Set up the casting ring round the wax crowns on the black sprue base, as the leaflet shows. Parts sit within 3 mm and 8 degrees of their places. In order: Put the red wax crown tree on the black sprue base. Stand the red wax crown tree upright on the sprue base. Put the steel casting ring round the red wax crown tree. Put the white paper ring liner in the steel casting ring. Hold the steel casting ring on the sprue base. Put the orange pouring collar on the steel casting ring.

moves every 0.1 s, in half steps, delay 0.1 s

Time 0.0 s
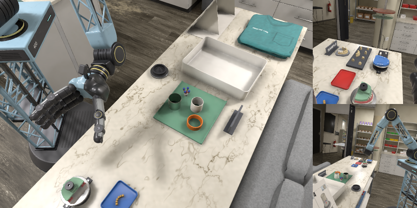C554 R439625323470511405405498530152t500408676i530590678m500590678r470590678e425514423

hold
Ri500503499r500503499
Ri500513494r500513494
Ri500520490r500520490
Ri500528482r500528482
Ri500522485r500522485
Ri500515489r500515489
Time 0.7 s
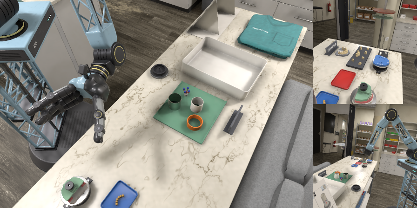C554 R439625323470511405405498530152t500407676i530617663m500590678r470617663e425514423

Ri500508494r500508494
hold
hold
R504500499500496500500t500504500m500497500
R513500497500488500500t500507500m500493500
R526498496499476498500t500510500m500490500
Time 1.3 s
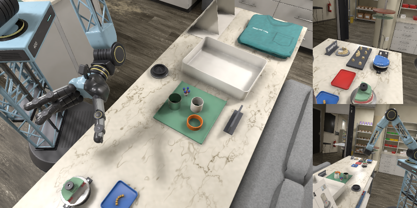C554 R440625323472511405404498528152t500409676i530625657m500588678r470625657e425513423

R539498499499464498500t500511500m500489500
R556498507499452498500t500510499m500490499
R571498519499442496500t500508499m500490499
R580496534499436496500t500506499m500490499e487484518
R581494549499434496500t500506500m500489500e488486516
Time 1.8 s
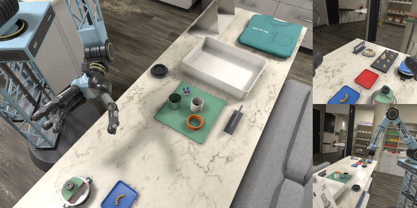C554 R454625325509510401400501491124t500424676i530625657m500571678r470625657e422510426

R581494565499432496500t500507500m500494500e486486507
R581494580497432495500t500508500m500494500e483488496
R581492592497432495500t500508500m500496500e483490492
R578492603497430495500t500499500m500495500e488492491
R570490612499430496500t500505501i500497503m500485500r500497503
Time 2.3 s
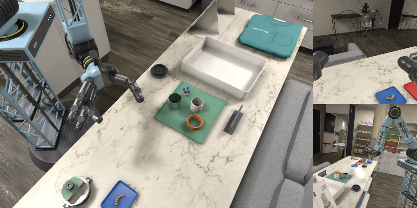C554 R476623344561507421421503439105t500433676i530625657m500561678r470625657e418507427

R562492618499432496500t500499500i500499500m500500501r500499500
R553490622497434495500t500504499i500500499m500503500r500500499
R547490627497434495500t500504499i500502498m500507500r500502498
R537490628499434496500e502502492
R525490632499434496500e505504495
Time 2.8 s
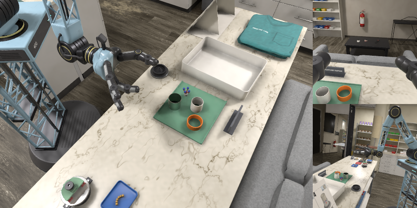C554 R490621375594504466465503406101t500436676i530625657m500560678r470625657e417506425

R515492633499434496500e506506493
R507492633498432493500e506508491
R493492630498432493500e508510492
R479492629499430496500e510510494
R469492618499434496500
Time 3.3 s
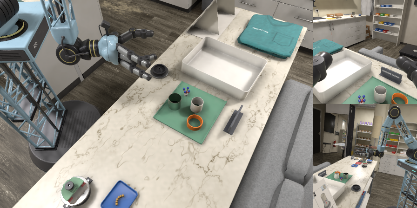C554 R492619410598500520520502402100t500437675i530625656m500560678r470625656e418508425

R464494598499442496500
R465498574499454496500
R472498549499466498500
R481498528499478498500
R491498512
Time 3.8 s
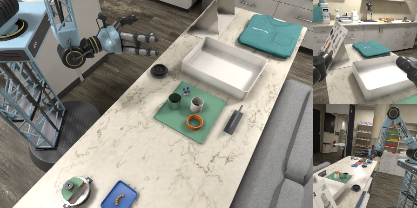C554 R483618431583499556556500417099t500437675i530625656m500560678r470625656e420509424

hold
hold
hold
R504500499501504502500t500505500m500496500
R511502498503510505500t500508500m500493500
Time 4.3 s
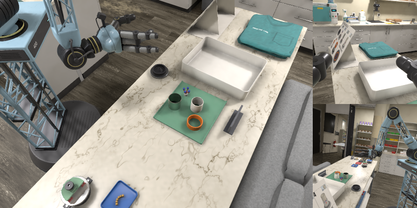C554 R483618431582499558558500418099t500438675i530625656m500560678r470625656e420509424

R521504499502522509500t500511500m500490500
R529510499503532511500t500510500m500489500
R538516497504540515500m500488500
R545522494504548519500t500506500m500488500
R549526493503552521500t500507500m500488500e472474538
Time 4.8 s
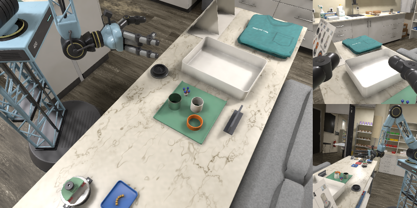C554 R492621430594506533533508406071t500450676i530625656m500544678r470625656e416505431

R547530495505552520500t500510500m500495500e478476540
R545530492505550520500t500511500m500495500
R545534492505548520500t500503500i500499501m500495499r500499501
R547534495504548519500t500507499i500494505m500484497r500494505
R547536491504548519500t500501500i500499500m500499500r500499500
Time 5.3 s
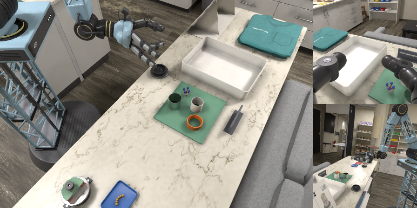C554 R504629427598521493490515402050t500459676i530624658m500533677r470624658e414502442

R549538491504548519500t500503500m500498500
R547540493505548520500i500503497m500507502r500503497
R547542493505548520500i500502499m500504501r500502499
R547542491505546520500
R546542489504544517500
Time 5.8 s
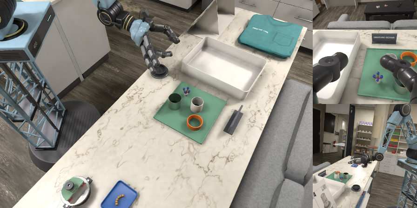C554 R516640423583536458451515414049t500462675i530625656m500535678r470625656e419506456

R544542488504542517500
R544544488504540517500
R546546487504540515500e547548526
R547548483504540515500e557554495
R548552479504540515500e565560462
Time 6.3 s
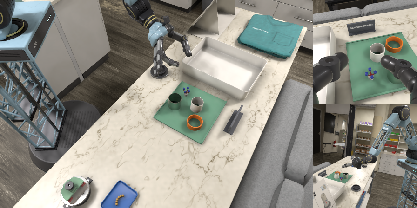C554 R527651419559548435423509437050t500462675i530624657m500535678r470624657e430518463

R549558469506544516500e573574446
R545566459506548518500e578590451
R526566459506546516500e566586465
R503558464507540514500e550570473
R486540472504528509500
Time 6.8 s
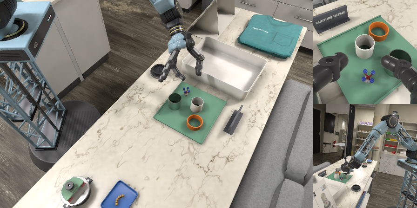C554 R534667410523557421404499472050t500462675i530624657m500535678r470624657e447537452

R486524480503518505500
R492514492501508502500
hold
hold
hold
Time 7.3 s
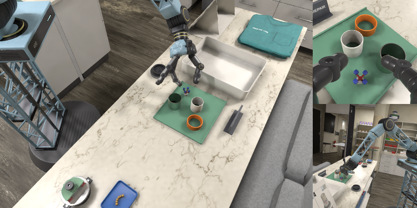C554 R532670408515559421402497480050t500462675i530624657m500535678r470624657e450541451

R501506504
R502516509500502500500
R505534514
R507546514
R504556509
R501554504
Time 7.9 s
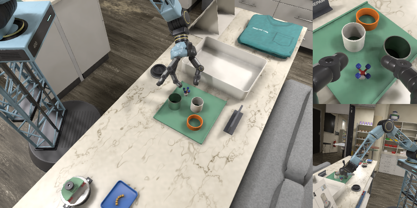C554 R533678410514559420402497481050t500462675i530624657m500535678r470624657e453548452

R498544500
R500528500
R500514500
hold
hold
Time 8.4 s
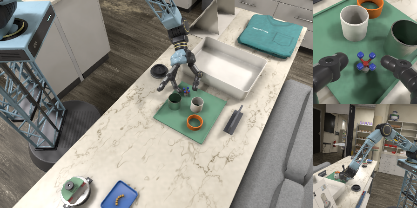C554 R534686411514559420402497480050t500462675i530624657m500535678r470624657e456554453

Rt500501500m500498500
Rt500504500m500495500
hold
Rt500504500m500495500
Rt500504500m500495500
Rt500504500m500495500
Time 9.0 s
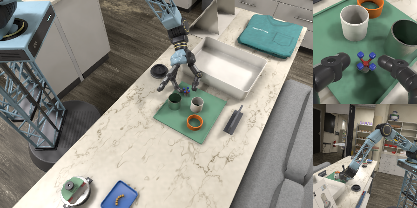C554 R534686411514559420402497480039t500466675i530624657m500529678r470624657e456553453

Rt500504500m500495500
Rt500504500m500495500
Rt500504501m500495500
Rt500504501m500495500
Rt500504500m500495500
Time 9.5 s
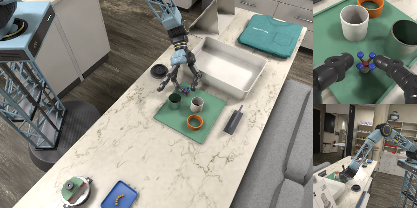C554 R534686411514559420402497480027t500472676i530624657m500522678r470624657e456553453

Rt500505500m500495500
Rt500506500m500495500
Rm500495500
Rt500502499i500499501m500495498r500499501
Rt500502499i500495504m500493497r500495504
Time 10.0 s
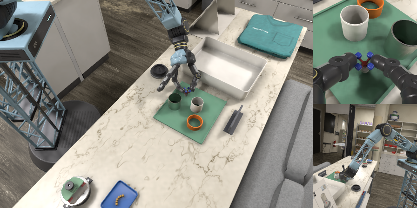C554 R534686411514559420402497480019t500476676i530624657m500519679r470624657e456553453

R500498500t500502498i500493506r500493506
R500492500t500506498i500493506m500492497r500493506
R500482500i500492506m500492498r500492506
R500468500
R500460498
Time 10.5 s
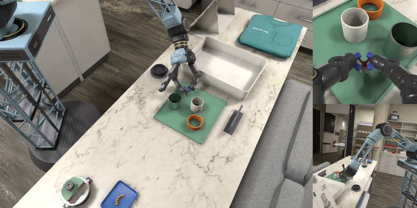C554 R534683411514559420402497480018t500476676i530614666m500518679r470614666e454551453

R499464498t500505499i500495503r500495503
R498474500i500495503r500494503
Ri500494503r500494503
R500496500
hold
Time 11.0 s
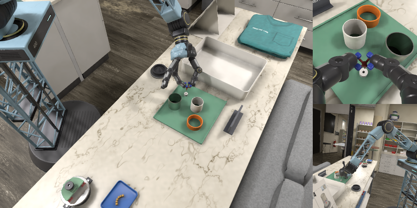C554 R533677410514559420402497480018t500476676i530606670m500518679r470606670e452547452

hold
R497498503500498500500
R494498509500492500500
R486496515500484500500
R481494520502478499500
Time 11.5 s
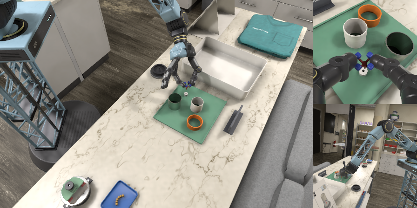C554 R532677412518559421403497475018t500476676i530606670m500518679r470606670e451544453

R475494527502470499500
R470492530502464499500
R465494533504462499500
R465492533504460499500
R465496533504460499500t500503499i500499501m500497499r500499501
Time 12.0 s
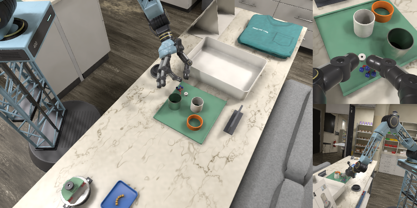C554 R525675420542560432415499447007t500480675i530606670m500511676r470606670e443532456

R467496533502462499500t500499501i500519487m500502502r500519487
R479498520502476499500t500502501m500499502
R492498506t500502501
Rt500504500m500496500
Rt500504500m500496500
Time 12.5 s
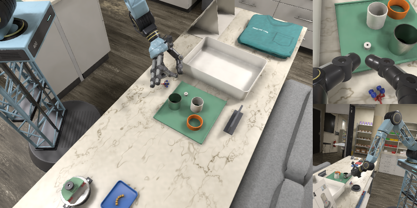C554 R521675424554561442426500433003t500482676i530624658m500509678r470624658e439527456

Rt500502500m500504500
R498500500501498502500t500498500m500509500
R496500501504496507500t500493500m500512500
R492498500509494513500t500490500m500513500
R488498499514492520500t500488500m500512500
